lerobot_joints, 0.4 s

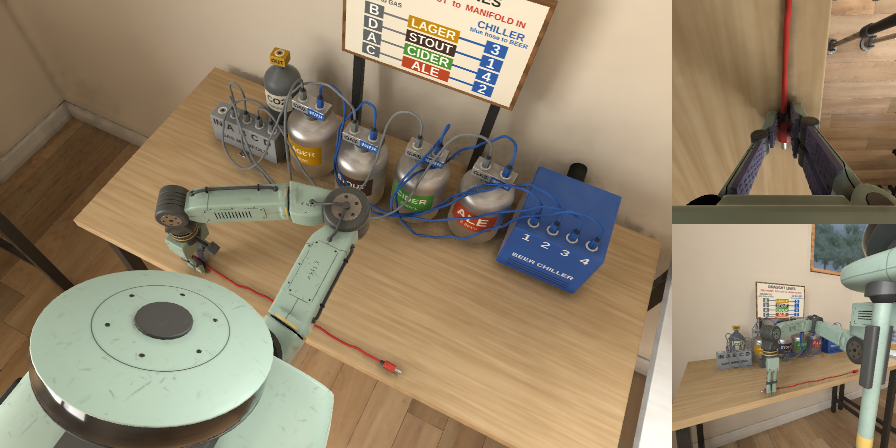R joints 8 101 -86 127 100 -86 30, 442 318 799, 0 0 -100, -100 4 0, 15. Torso joints 573. Base. Camera 65 -249 1950, 47 23 -85, 46 -89 1
{"j1.pos": 8.3, "j2.pos": 100.6, "j3.pos": -86.5, "j4.pos": 126.5, "j5.pos": 100.4, "j6.pos": -86.3, "j7.pos": 30.5, "grip.pos": 13, "t1.pos": 573.4, "forward.pos": 0.0, "left.pos": 0.0, "turn_left.pos": 0.0}

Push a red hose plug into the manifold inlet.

{"j1.pos": 7.1, "j2.pos": 102.4, "j3.pos": -81.8, "j4.pos": 123.7, "j5.pos": 103.2, "j6.pos": -91.0, "j7.pos": 17.1, "grip.pos": 0, "t1.pos": 573.4, "forward.pos": 0.0, "left.pos": 0.0, "turn_left.pos": 0.0}
